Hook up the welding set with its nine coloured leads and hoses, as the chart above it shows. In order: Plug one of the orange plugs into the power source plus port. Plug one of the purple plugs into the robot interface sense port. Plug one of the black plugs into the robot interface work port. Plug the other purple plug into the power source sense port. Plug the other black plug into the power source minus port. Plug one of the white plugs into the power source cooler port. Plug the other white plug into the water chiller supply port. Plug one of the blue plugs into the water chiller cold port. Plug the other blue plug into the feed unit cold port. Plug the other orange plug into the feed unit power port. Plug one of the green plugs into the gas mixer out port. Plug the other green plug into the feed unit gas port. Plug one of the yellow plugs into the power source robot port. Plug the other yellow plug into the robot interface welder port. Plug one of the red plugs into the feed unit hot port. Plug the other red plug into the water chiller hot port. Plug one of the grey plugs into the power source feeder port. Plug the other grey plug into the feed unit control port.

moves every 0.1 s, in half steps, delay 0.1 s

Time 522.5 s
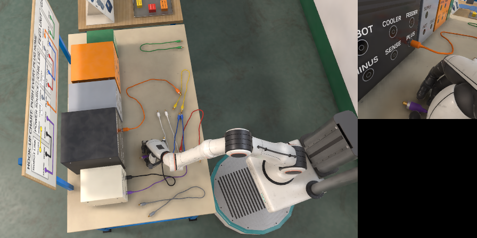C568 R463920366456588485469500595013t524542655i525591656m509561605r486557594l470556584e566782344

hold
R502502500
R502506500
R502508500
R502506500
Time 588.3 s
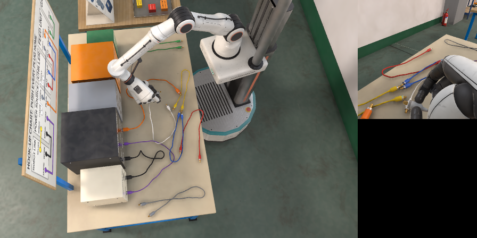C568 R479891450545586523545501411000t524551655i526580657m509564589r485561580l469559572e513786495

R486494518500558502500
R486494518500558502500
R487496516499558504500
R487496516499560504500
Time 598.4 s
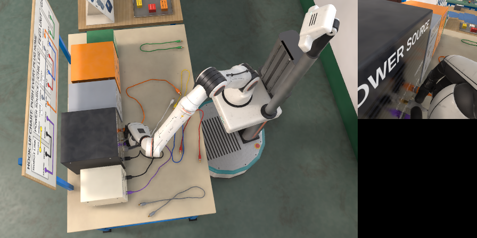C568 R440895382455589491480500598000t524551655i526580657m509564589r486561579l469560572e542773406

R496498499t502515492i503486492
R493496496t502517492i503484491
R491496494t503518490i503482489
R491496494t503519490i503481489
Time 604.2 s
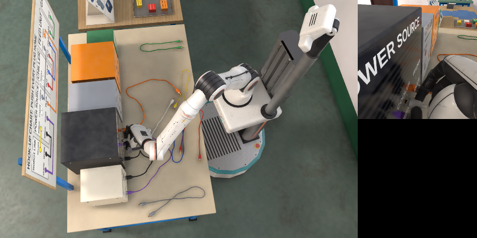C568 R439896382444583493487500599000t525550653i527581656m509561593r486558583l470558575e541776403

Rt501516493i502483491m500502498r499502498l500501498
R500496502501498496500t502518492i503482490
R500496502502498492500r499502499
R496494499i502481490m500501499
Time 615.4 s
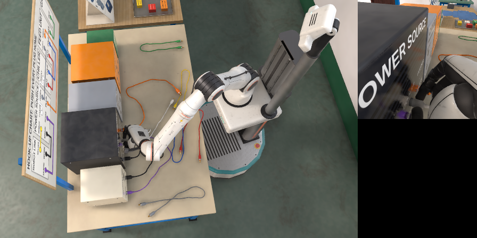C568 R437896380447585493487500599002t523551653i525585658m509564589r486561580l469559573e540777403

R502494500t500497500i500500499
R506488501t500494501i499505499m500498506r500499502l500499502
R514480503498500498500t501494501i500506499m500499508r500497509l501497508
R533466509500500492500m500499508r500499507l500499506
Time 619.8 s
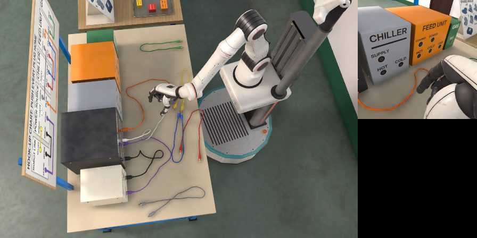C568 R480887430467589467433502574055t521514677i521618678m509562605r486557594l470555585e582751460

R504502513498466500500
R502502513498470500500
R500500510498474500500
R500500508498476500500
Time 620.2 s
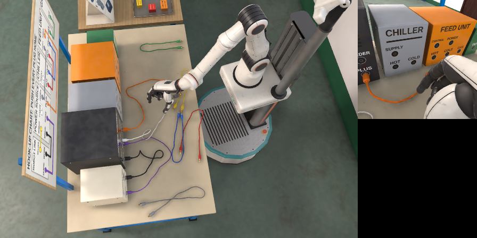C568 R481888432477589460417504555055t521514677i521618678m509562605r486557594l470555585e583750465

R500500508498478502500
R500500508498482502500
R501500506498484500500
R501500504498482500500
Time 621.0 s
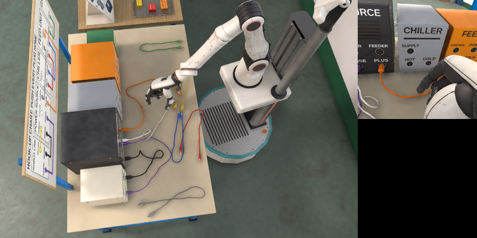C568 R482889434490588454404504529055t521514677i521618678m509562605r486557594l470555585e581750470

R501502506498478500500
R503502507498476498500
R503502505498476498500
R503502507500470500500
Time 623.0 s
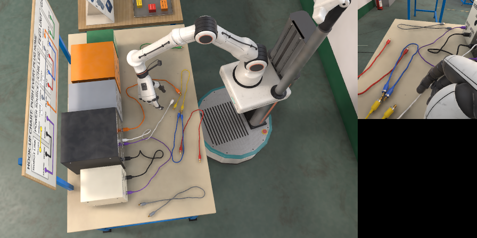C568 R487898446547588509497511401054t522514677i521618678m509562605r486557594l470555585e539780476

R509510506502438500500
R511512504502438500500
R511512506502440500500
R511512506502440500500
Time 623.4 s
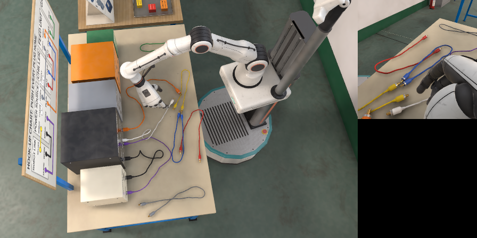C568 R488900449538588530542513410054t521514677i521618678m509562605r486557594l470555585e534788469

R513512507502440500500
R513514505502442500500
R513516507502446500500
R511514506502456500500
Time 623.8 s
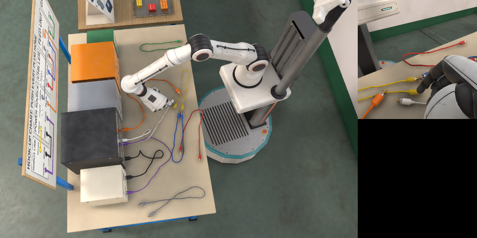C568 R489904451520587544576514437054t521514677i521618678m509562605r486557594l470555585e533791460

R509512506500464500500
R505506503500478500500
hold
R502498500
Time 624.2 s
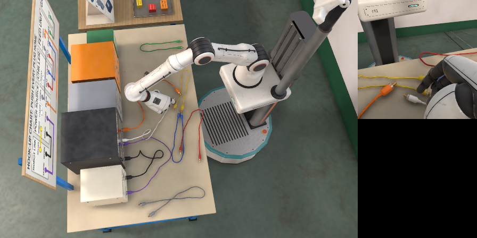C568 R490906452510587549589515456054t521514677i521618678m509562605r486557594l470555585e535791455

hold
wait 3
R502500498
hold
hold
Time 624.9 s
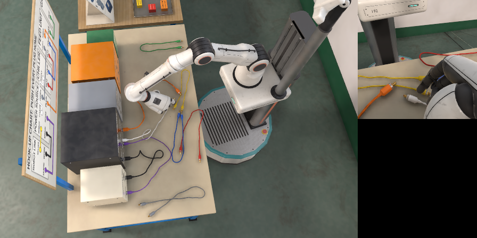C568 R490906452510587548589515456054t521514677i521618678m509562605r486557594l470555585e535791455

hold
R503504505501510506500
R503512505504518511500
R503522505
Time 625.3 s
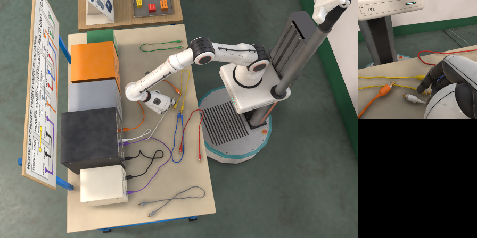C568 R490907452510587549586518452054t522514677i521618678m509562605r486557594l470555585e535790456

R502530500
R504524499500500502500
R511514496
R522504490
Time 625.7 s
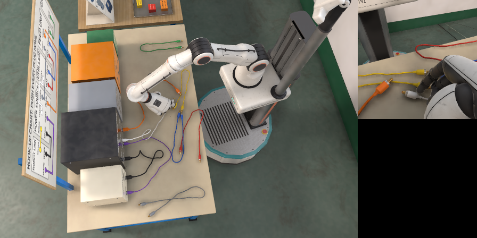C568 R491913452510586550584520449054t521514677i521618678m509562605r486557594l470555585e534792456

R529500485
R534498482
R532498484498500498500t500503500i500497500
R521502496495500493500t500505500i500495500
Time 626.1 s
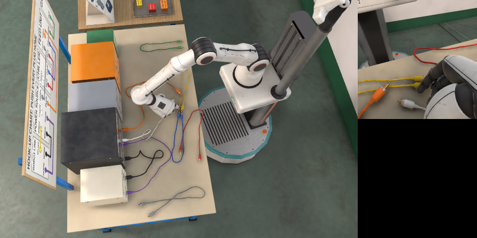C568 R497913449509586550584520450054t522514677i521618678m509562605r486557594l470555585e537789454

R510508510492498488500t500506499i500493496
R505510517491498484500t500508492i500489485
R503510517491498484500t500511483i502488479
R505510517491498484500i502490484
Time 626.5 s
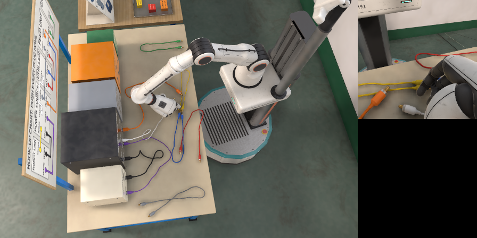C568 R499915450516588545586510450039t522524672i521605668m509562605r486557594l470555585e535791455

R505512517493498486500t500502492i502490493
R504512511496498491500t502505493i501497499
R503512505t502510494i500495499
R502514500t502511495i501495500
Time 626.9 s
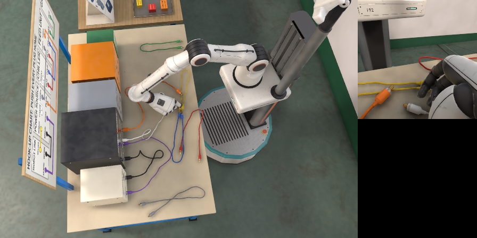C568 R500917452523588541587500451028t522530660i524596657m509562605r486557594l470555585e531796457

R500512500t501508498
R500508500t500499499i501495499l500500499
Rt500503498i501492497m500500497r500501497l500501497
Rt500501500i499500500m500500501r499500500l500501500
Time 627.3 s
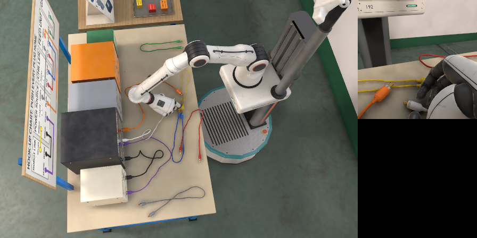C568 R500920452523588541587500451014t524540654i525591657m509562605r486557594l470555585e530799457

Rt500502500i500499500m500500501
Rt500501501i499504501r500500502l500499502
R504502503500496500500
R504506503500492500500
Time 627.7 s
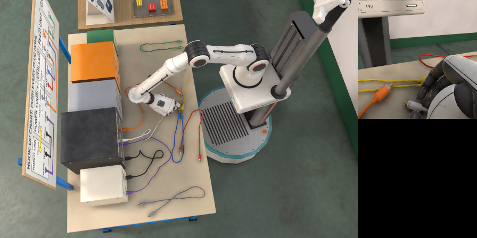C568 R500920452523588541587500451012t524542654i525589656m509562605r486557594l469555585e530799457

R504508501500492500500l501500500
R502506500
R502506502
R502506502
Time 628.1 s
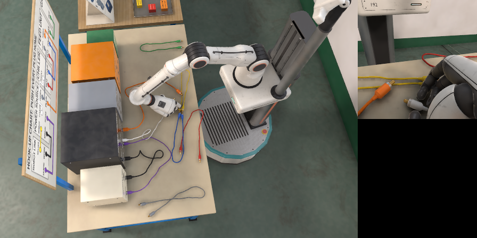C568 R501922452521588542589500455012t524542654i525590656m509562605r486557594l470555585e530800456

R502504500
R502498500
Ri500501501
hold
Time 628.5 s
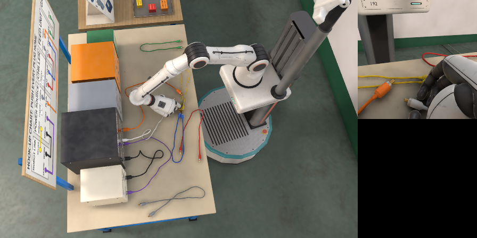C568 R500922452521588542589500455012t524542654i525590656m509562605r486557594l470555585e530800456

hold
Rt500500501
hold
R502498500502500498500t500505500i500495500
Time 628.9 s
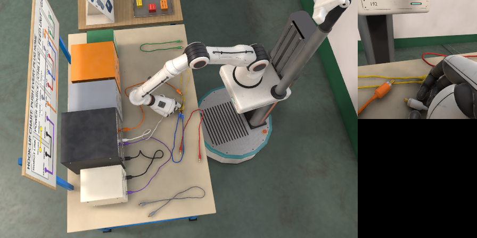C568 R500922452521588542589500455012t524542655i525591657m509562605r486557594l470555585e530800456

R502494500507498497500
R500492500509496496500i501495500
Rt500502500i501496500
Rt500502500
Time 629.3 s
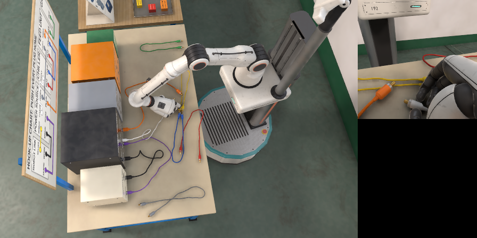C568 R500921452522586546590500457005t524547654i525586657m509562605r486557594l470555585e530801454

R504500503t500502500i500498500
Rt500503500i500495500
Rt500504500i500495500
Rt500504500i500499500
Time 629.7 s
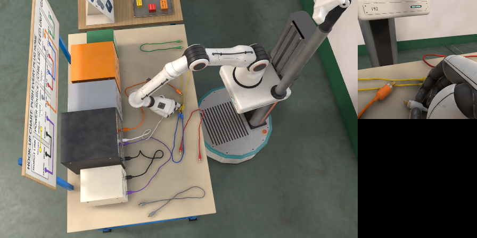C568 R501921452522586547590500457001t524550655i526582657m509562605r486557594l470555585e530802454

Rt500501499i500498499r500500499
Rt501507496i502492495m500500497r500500496l500501497
Rt502512493i503485492m500499495l501500496
R502496500t502515492i503485491r500500496l501501496
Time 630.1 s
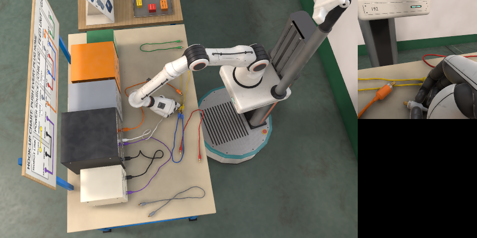C568 R501921452522586547590500457000t524551654i526581657m509562604r486557592l470556583e530802454

R502490500t502515493i503485492m500500495r500500496l501501496
R502482500t501510495i501490495m500500495r500500496
R502474502t501507497i501493497r500500496l500501497
R500466502m500500496r500501496l500501497
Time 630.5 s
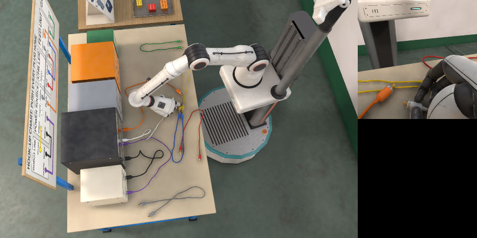C568 R501919452522586547590500457000t524551654i526581657m509561597r486557587l470557578e530800454

R500460500m500500496r500501496l500501497
R502468500m500500496r499501496l500501497
R502482502m500501496r499501496l500501497
R502496502t501509496i501491495
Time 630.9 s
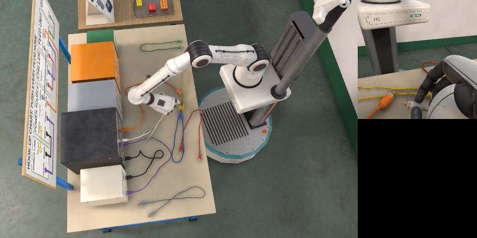C568 R501912452522586546590500457000t524551655i527581657m509561592r486558582l469558575e532796455

Rt501507497i500493496m500502498r500502498l500501498
Rm500502498
Rt501508496i501492496r500502499
R498488500500510500500i502491496
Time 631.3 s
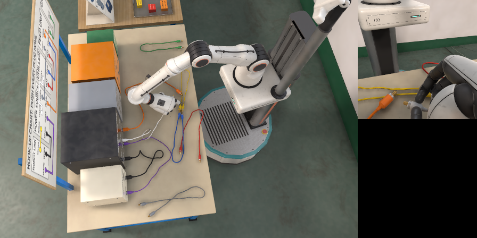C568 R501912452522586546590500457000t524551655i526581657m509564589r486560580l469560572e532796455

R494476499500522500500t502509496
R488468500500536500500
R484470501500550502500t502511495i502490494
R482472500498558502500t502513494i502488493
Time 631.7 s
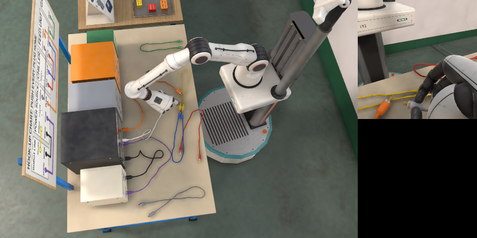C568 R499907451531586541580500439000t525551655i526580657m509564589r486561579l469560572e532795458

R482476500498560500500t502515493i502486492
R480478498500562500500t502517492i502484491
R480480498500560500500t503519490i504482489
R480478498500560502500t503520490i504481489
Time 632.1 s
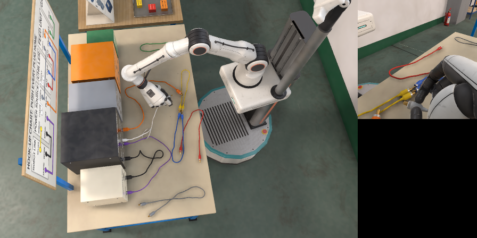C568 R495902450546586524545501411000t524551655i526580657m509564589r486561579l469560572e532792469

R482480498498560502500
R482482498500560502500
R482484498500560502500
R480484496499560504500
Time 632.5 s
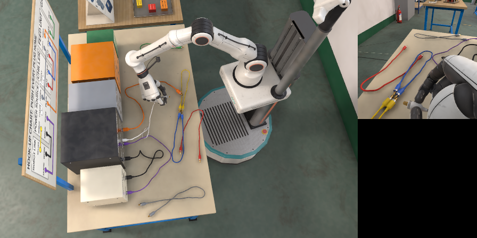C568 R491898449551586502502501400000t524551655i526580657m509564589r486561579l469560572e535785478

R482484496499560504500
R482484496500558502500
R482484496500560502500
R482486496502560502500
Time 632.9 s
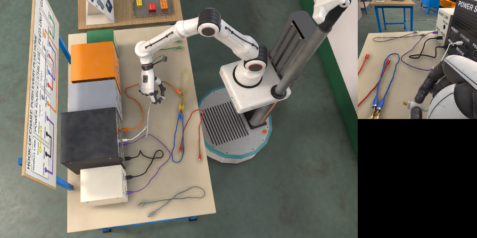C568 R486895447546586479458500409000t524551655i526580657m509564589r486561579l469560572e543776483

R485488495502560502500
R483488493501560504500
R483490493501560504500
R485490493502558502500
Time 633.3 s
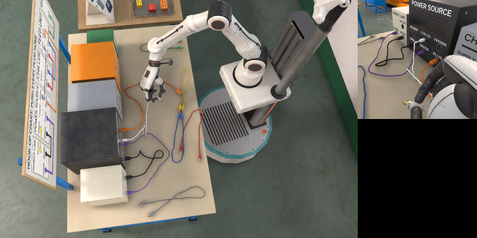C568 R481892445532587461423500436000t525551655i526581657m509564589r486561579l469560572e553766484

R485492493504560503500
R484492491504558503500
R484492489504560503500
R485494491504554501500
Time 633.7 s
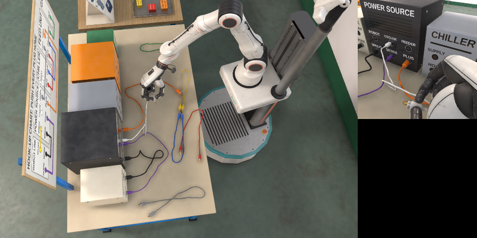C568 R476891443512587452403500476000t525551655i526581657m509564589r486561579l469560572e563759481

R487496491502550500500
R487496491502544502500
R489496492504536503500
R491496494504532501500
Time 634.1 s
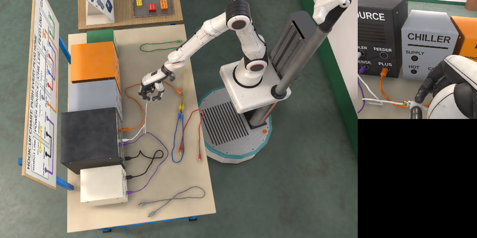C568 R472890441495587451401500511000t525551655i526581657m509564589r486561579l469560572e570755476

R491496494502528500500
R493498495502524500500
R493500496502522500500
R495498497502520500500
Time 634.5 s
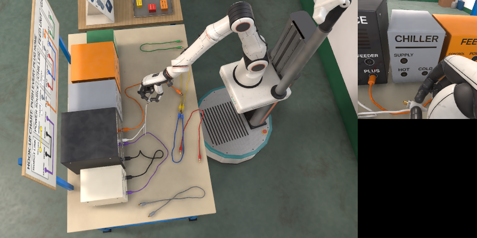C568 R469890440485588454405501531000t525551655i526581657m509564589r486561579l469560572e572754472

R495498497502520500500
R493498496502520502500
R493498496502522502500
R492498498502522500500
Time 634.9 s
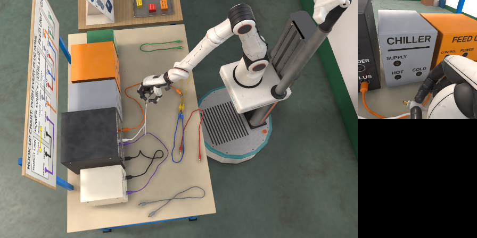C568 R467890439478588457411500545000t525551655i526581657m509564589r486561579l469560572e573754469

R493500496502522498500
R491500496502524500500
R491500496502526500500
R489500496502530500500
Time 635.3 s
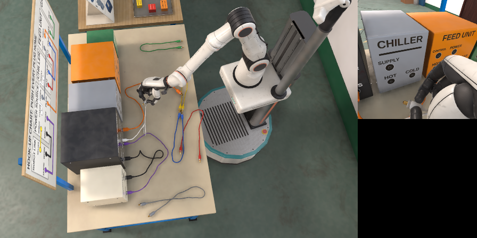C568 R465890438471588462420500560000t525551655i526581657m509564589r486561579l469560572e573754465

R487500493502532500500
R485502491502538500500
R482502490500544500500
R476502487500548498500
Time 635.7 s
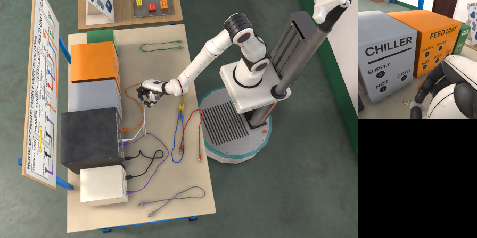C568 R461890437462588470438500579000t525551655i526581657m509564589r486561579l469560572e570756460

R469504484502554498500
R465506483502556498500
R463508482502554498500
R458510486502540500500
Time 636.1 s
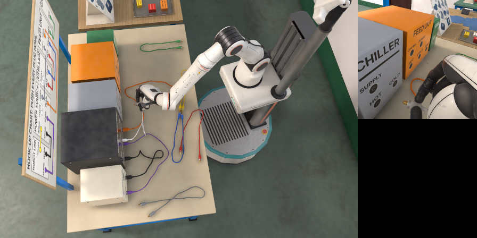C568 R453891434455588487473500596000t525551655i526580657m509564589r486561579l469560572e562764450

R452512486502520500500
R456510493
R478502500
hold
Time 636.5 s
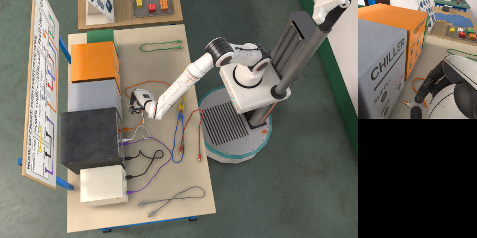C568 R444894432455589495487499599000t525551655i526580657m509564589r486561579l469560572e552775443

Rt503518491i504482489
Rt502513493i503486491m500500499r499501499l500500499
Rt501509495i502490494m500501499r499502498l500501499
R498498500498500502500t501508496i502491495r499501499
